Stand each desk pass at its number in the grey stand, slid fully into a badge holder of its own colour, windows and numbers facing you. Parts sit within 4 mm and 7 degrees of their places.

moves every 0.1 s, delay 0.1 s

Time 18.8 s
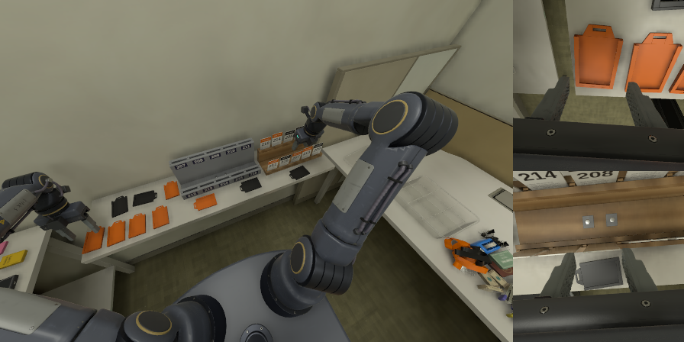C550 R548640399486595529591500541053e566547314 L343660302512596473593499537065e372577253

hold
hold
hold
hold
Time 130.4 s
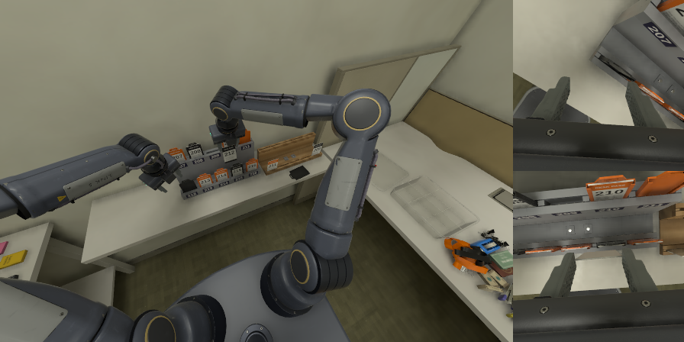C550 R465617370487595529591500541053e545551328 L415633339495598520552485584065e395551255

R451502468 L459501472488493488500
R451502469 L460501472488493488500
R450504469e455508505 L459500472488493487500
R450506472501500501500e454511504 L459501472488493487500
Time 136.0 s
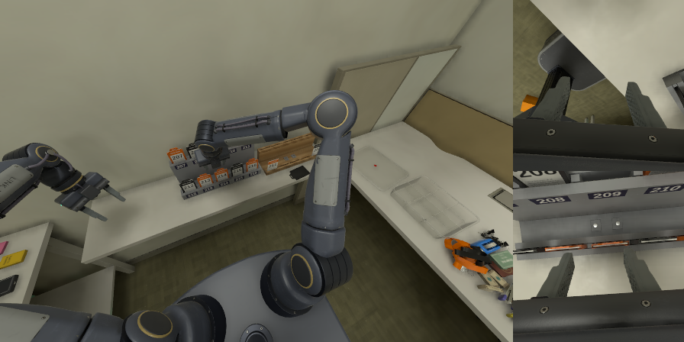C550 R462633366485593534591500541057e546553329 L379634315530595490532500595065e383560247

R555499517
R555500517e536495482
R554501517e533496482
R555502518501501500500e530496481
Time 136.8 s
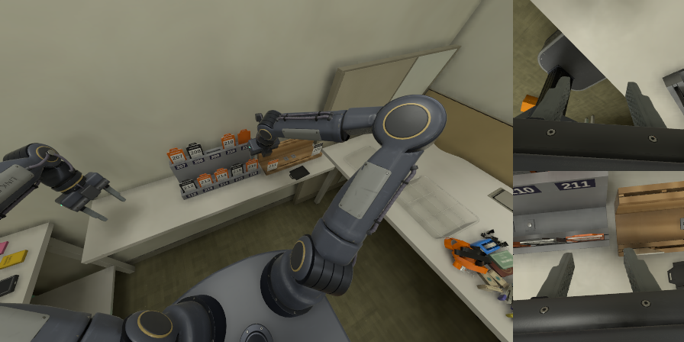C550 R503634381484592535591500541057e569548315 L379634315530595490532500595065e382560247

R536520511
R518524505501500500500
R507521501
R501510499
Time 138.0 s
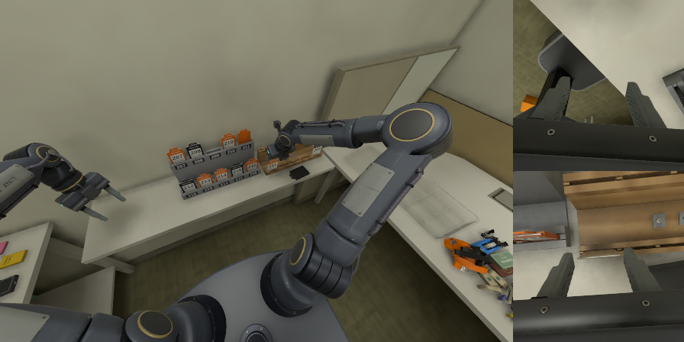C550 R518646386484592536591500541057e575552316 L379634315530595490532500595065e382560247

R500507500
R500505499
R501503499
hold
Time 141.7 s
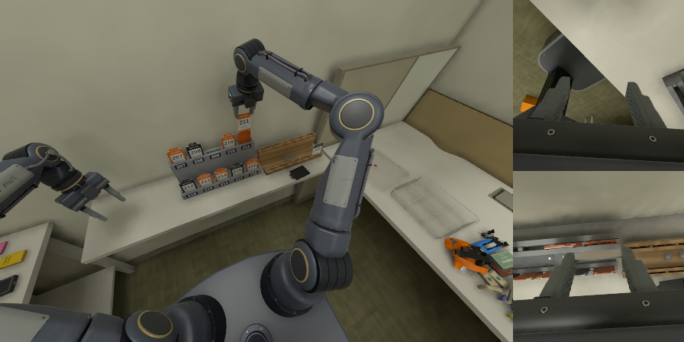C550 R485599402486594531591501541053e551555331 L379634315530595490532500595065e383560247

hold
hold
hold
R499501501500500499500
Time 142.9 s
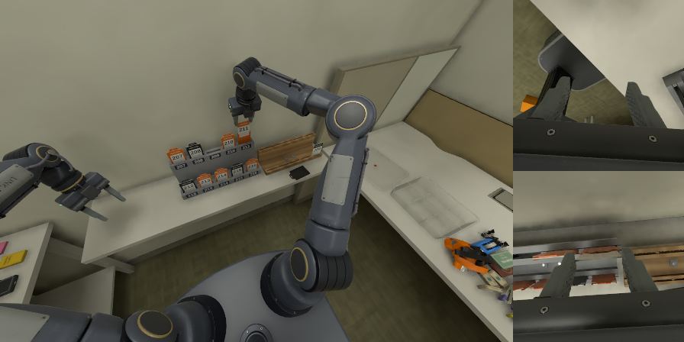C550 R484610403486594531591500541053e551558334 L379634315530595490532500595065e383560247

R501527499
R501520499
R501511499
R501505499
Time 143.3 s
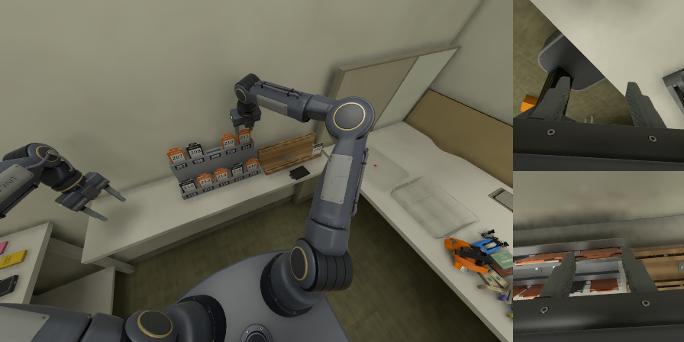C550 R484620403486594531591500541053e553560335 L379634315530595490532500595065e383560247

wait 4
R501499499500500500510
R501499499500500500504
R501497499
R501486499
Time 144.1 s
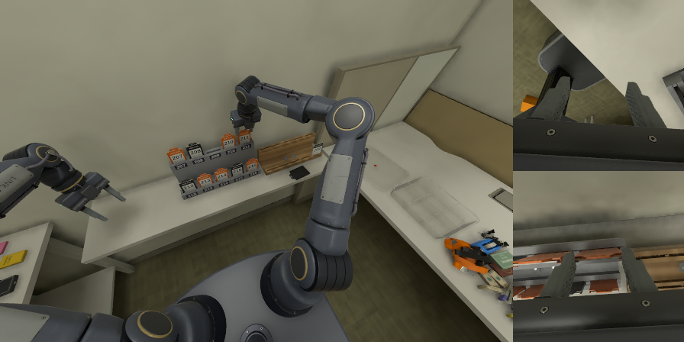C550 R484621403486594531591500541053e553560335 L379634315530595490532500595065e383560247

R502474499e499498498
R510474499
R522483499
R538497499499500500500
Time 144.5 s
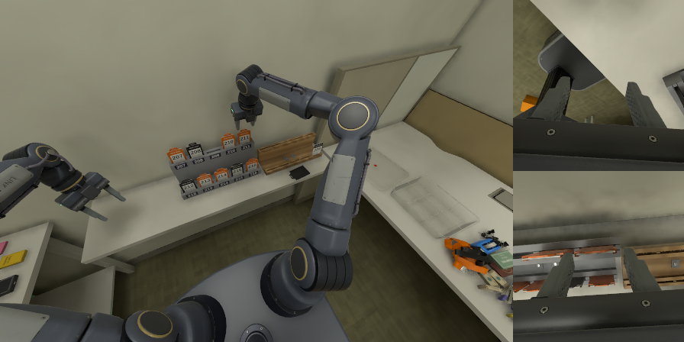C550 R487613403486594531591500541057e554559334 L379634315530595490532500595065e383560247

R548510499
R554519499499500500500
R554522498e530501486
R553523499499500499500
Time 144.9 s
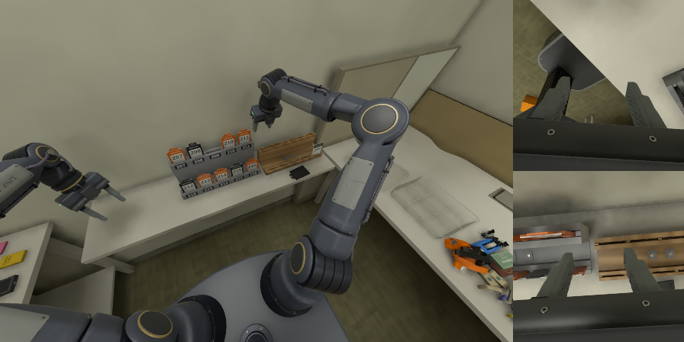C550 R506617403486594530591500541057e564556328 L379634315530595490532500595065e382560247

R552523499499500499500
R553524498499500499500
R551524498499500500500
R553525499499500500500
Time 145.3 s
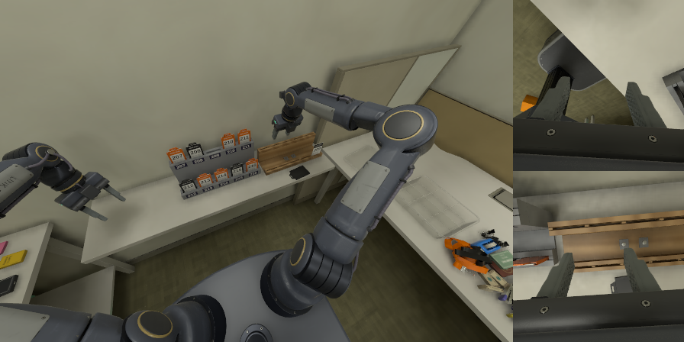C550 R528627403487595529591500541057e575557322 L379634315530595490532500595065e382560247

R551524499499500500500e521510493
R543520498499500499500e518510495
R533515498
R518508499
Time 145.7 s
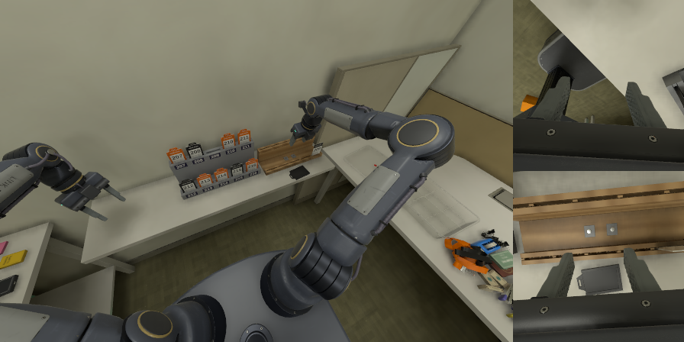C550 R547637404487595527591500541057e583560318 L379634315530595490532500595065e382560247

hold
R500499499
hold
B500499499
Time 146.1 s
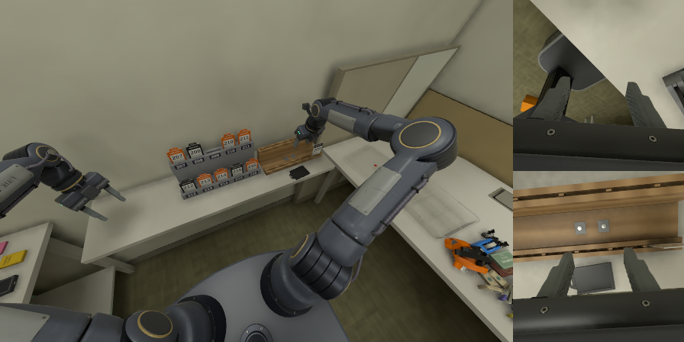C550 R550638404488595527591500541057e585561317 L379634315530595490532500595065e382560247

B500491499
B500476499
B501460500
B501449499
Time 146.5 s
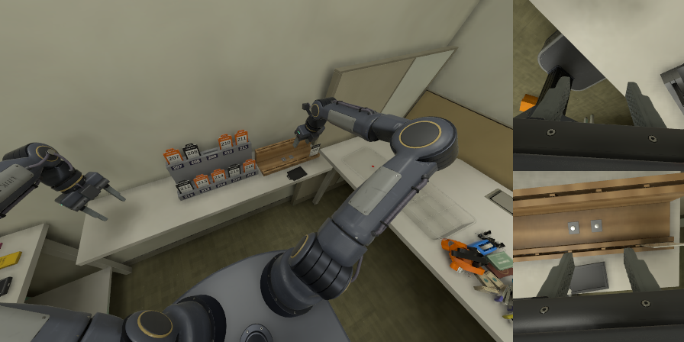C550 R551638404488595527591499541057e586561318 L380634315530595490532500595065e384560248

B501446499
B500450499
B500462499
B500478499
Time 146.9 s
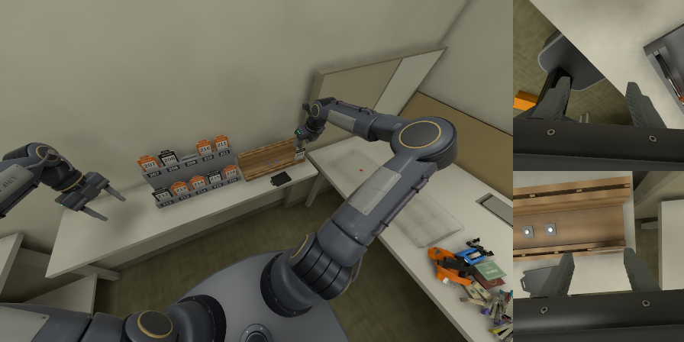C550 R549639403487595527591500541057e584561317 L379633315529595490532500595065e381560247

hold
hold
hold
hold
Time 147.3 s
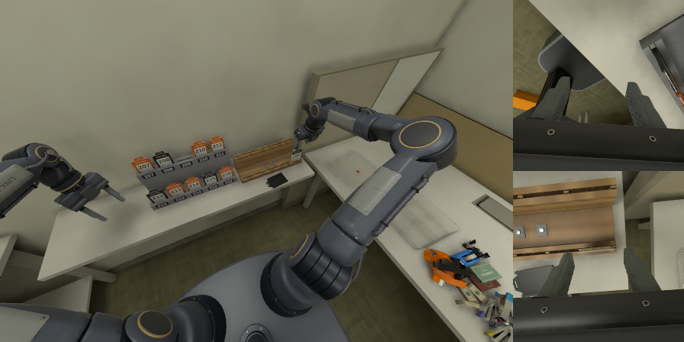C550 R550638404488595527591500541057e585561317 L379634315530595490531500595065e383560247

hold
hold
hold
R499501499 L512501504
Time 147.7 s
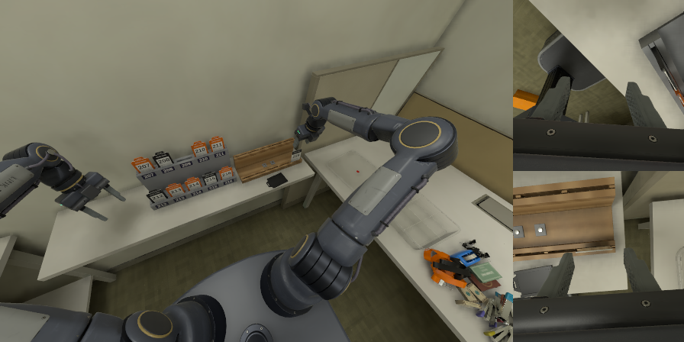C550 R550638404488595527591500541057e585561317 L379634315530595490532500595065e382560247

R498504499 L526503509
R496507499 L540504514500499500500
R496508499 L547505517500498500500
R496508499 L552505519500498500500
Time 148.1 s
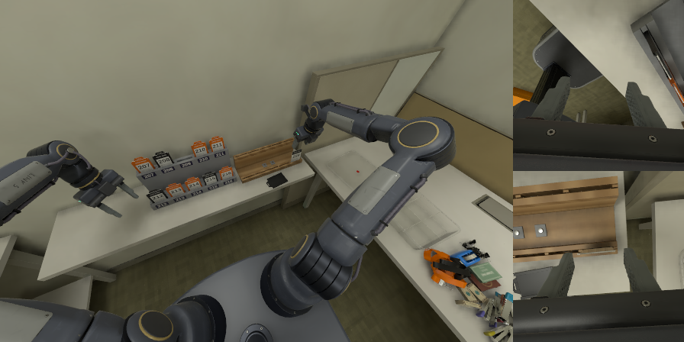C550 R549640404488595527591500541057e585561318 L391635320530595490531500595065e384559250

R498508499500499500500 L552506519501498500500
R499507499 L552506519501497500500
R500505499 L552506519500496500500
R500502499 L551506519500496500500e503511526
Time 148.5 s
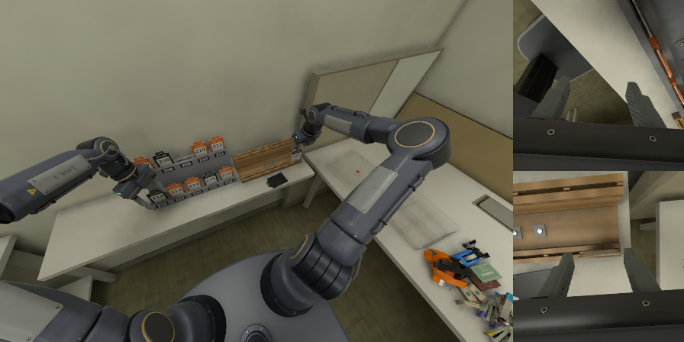C550 R548644404488595527591500542057e585562319 L412638328530595492527500596065e387558257

L551506520501496500500e503513527
L550506519501495499500
L551505518500494499500
L552506519500494500500
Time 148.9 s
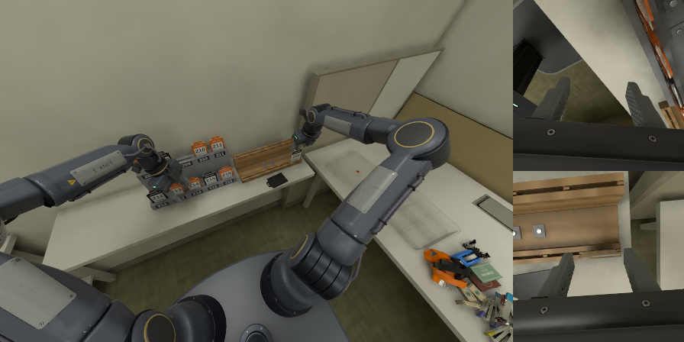C550 R548644403488595527591500542057e585563319 L436641338531595494519500598065e391562272

L551506519501493500500
L551506519501492500500
L551506519501491500500
L552507520501491500500e525511530
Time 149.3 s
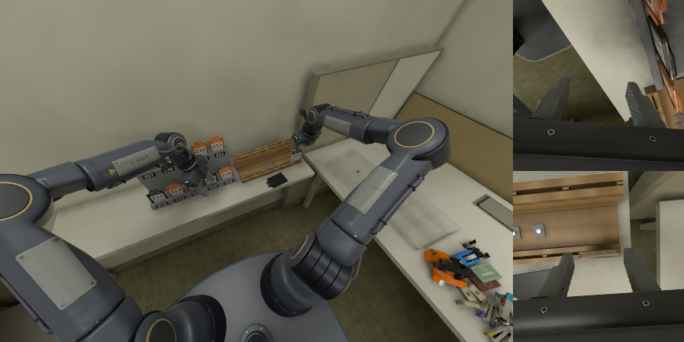C550 R548644403488595527591500542057e585563319 L455644346531595497510500599065e398564281

L551507519500490500500e524515530
L550507518500489500500
L550506518501488500500
L551507519501487499500
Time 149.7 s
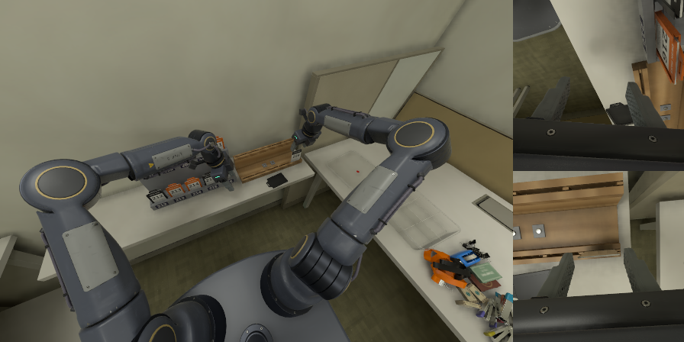C550 R548645403488595527591500542057e584563319 L479647355530595502493500600065e414569296

L551507519501487499500
L550508519501487500500
L550508519501486500500
L549510518501485500500
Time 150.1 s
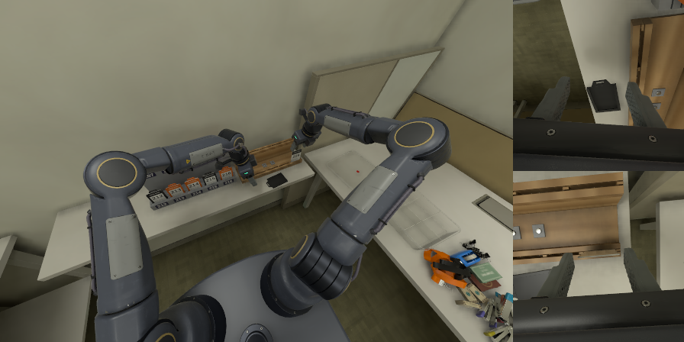C550 R548645403488595527591500542057e584562319 L500651364530595508474500596065e432572304

L549512518500485500500
L546515517500486500500
L541520515501487500500
L525523509501491500500
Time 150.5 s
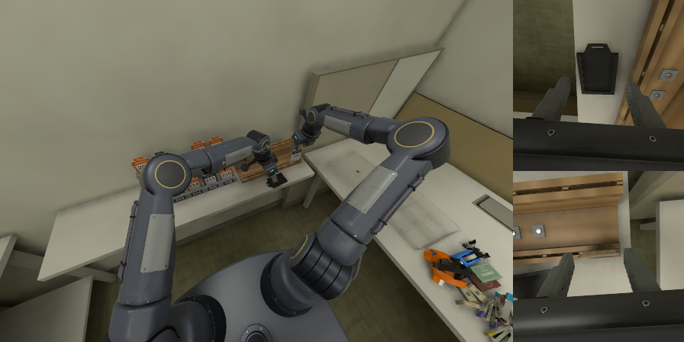C550 R548645403488595527591500542057e584562319 L519658372527595513455500589065e451580309

L511523504501495499500
L502515501
L500506499
hold
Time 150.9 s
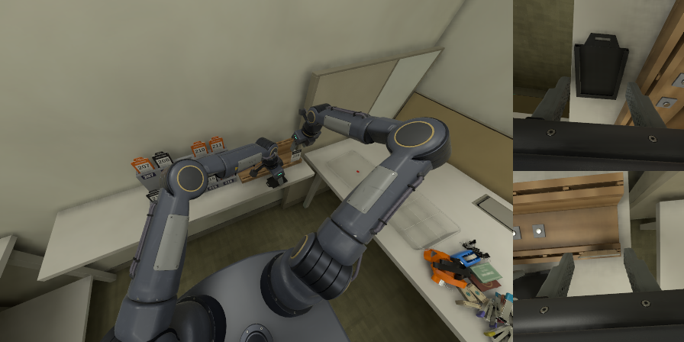C550 R548645403488595527591500542057e584562319 L523664373527595515451500587065e455584310

hold
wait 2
L498499498
R499499499 L497499497
hold
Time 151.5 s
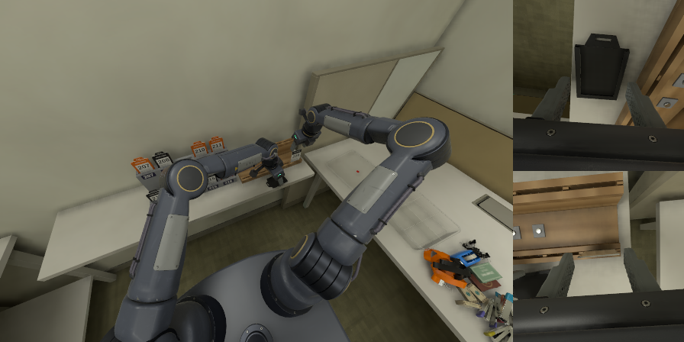C550 R548645403488595527591500542057e584562319 L522665373527595515451500587065e455584310

L499498499
hold
hold
L501506499
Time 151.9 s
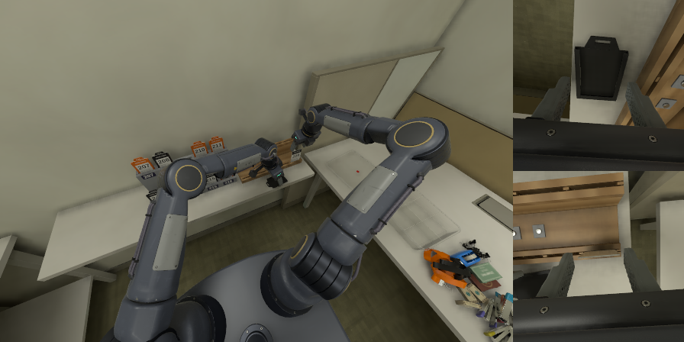C550 R547645403488595527591500542057e584563319 L522664373527595515451500587065e454584310

L501512500
L501512500
L500508500500499500500
L499505499
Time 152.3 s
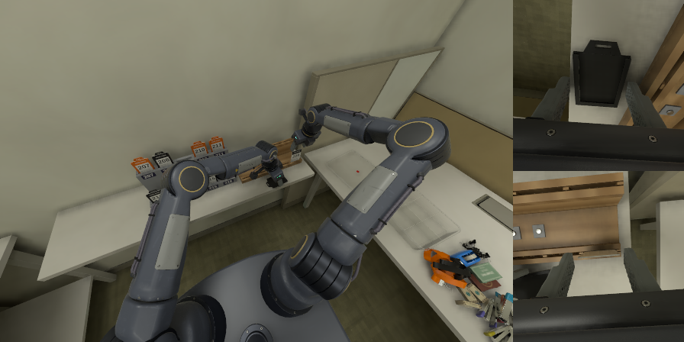C550 R547645403488595527591500542057e584563319 L523669373527595515451500587065e455586311

L499504498
hold
L500500499
hold
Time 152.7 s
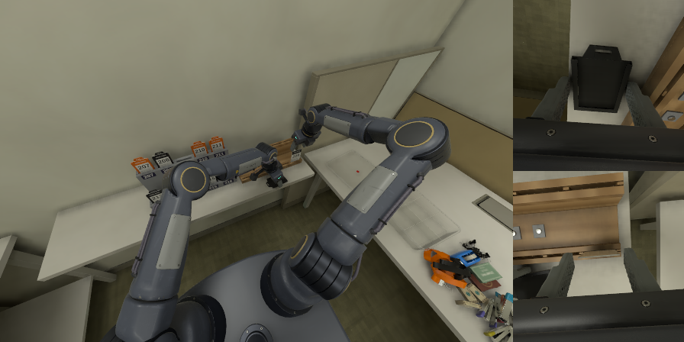C550 R547645403488595527591500542057e584563319 L522670373527595515450500587065e455587311

hold
L500499498500500500491
hold
L499499499
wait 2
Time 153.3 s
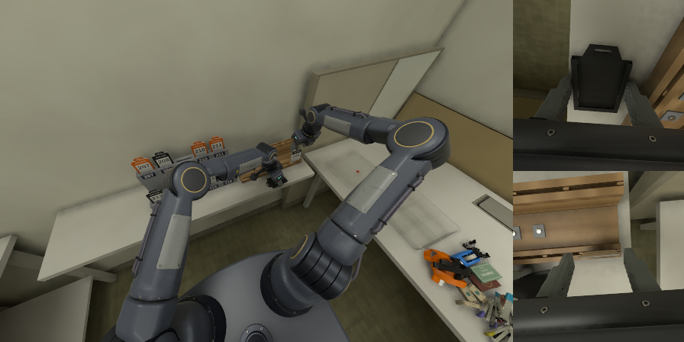C550 R547645403488595527591500542057e584563319 L522670373527595515450500587060e455587311

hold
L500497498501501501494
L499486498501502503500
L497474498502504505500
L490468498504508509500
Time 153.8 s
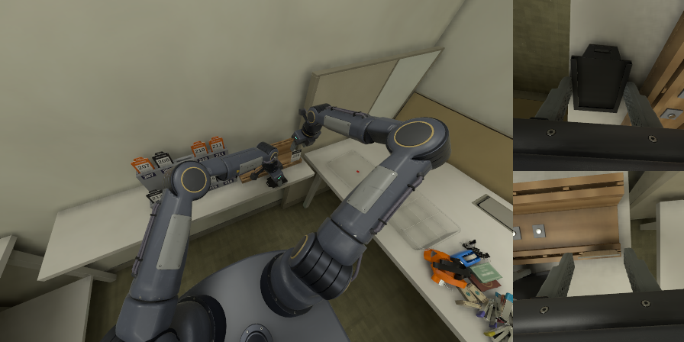C550 R547645403488595527591500542057e584563319 L522667373524596515452498588060e456584310

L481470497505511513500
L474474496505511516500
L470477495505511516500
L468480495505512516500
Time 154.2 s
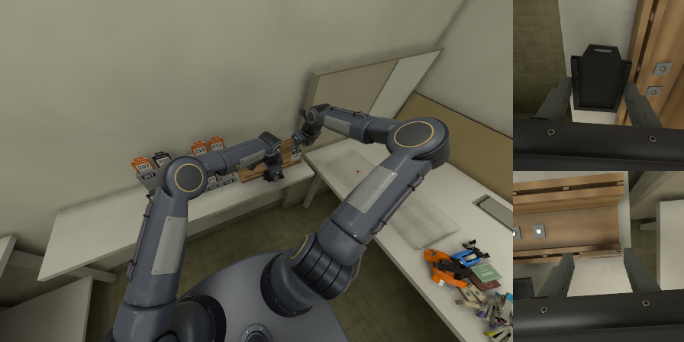C550 R547645403488595527591500542057e584563319 L516657372511598519465486593060e456577307

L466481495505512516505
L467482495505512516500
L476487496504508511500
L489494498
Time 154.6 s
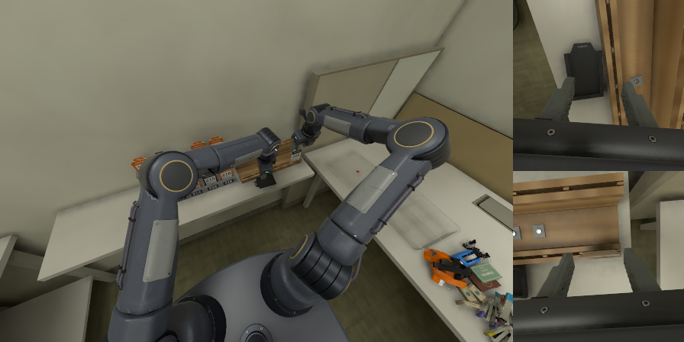C550 R547645403487595527591500542057e584563319 L503649370493596525485474595054e454568302

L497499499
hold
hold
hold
